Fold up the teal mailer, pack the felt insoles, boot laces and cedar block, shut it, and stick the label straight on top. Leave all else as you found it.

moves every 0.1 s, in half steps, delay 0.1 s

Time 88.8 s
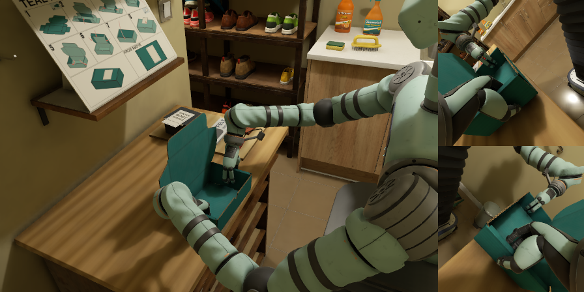C534 R507683469501600505456505410017t515518604i522548603m504548602e586640497 L484684420500600499457499410004t514469603i518454604m503452603e520653349

R510504506487498505500
R509504509474498511500
R509502509469498514500i495484492m500493496
R509502509467498515500
R507504505469498514500t501527488i494482491m500492495
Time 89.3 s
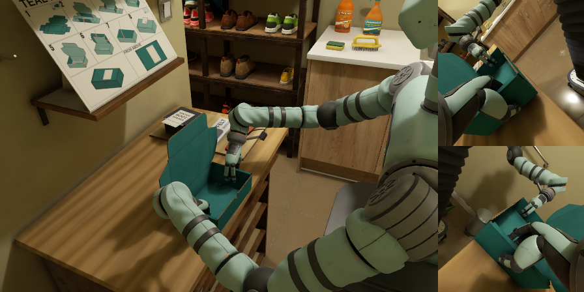C534 R508682470494599488457487411013t515523603i523549604m504549603e591644497 L484684420500600500457499410004t514469603i518453604m503452603e520653349

R505504502469498514500
R503500501471500513500t501525489i494481491m500489496
R502500499475500513500
R501500497484500508500t504523491m501488495
Rm502488493
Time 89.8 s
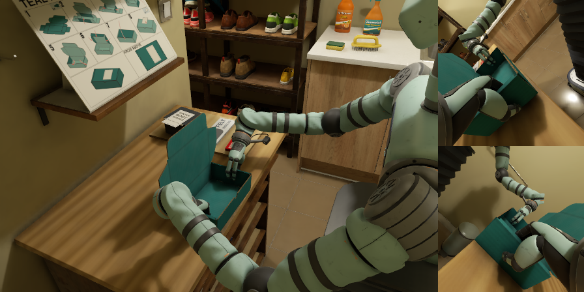C534 R509683471482591463461459418003t512529601i518545604m502546602e594649494 L484684420500600499457499410004t514469603i518453604m503452603e520653348

hold
hold
R500510496496500502500t502518494i498486494m501491495
R502516495493500504500t501511497i498491496m501493496
R502520495t501509498i499491496m500498500
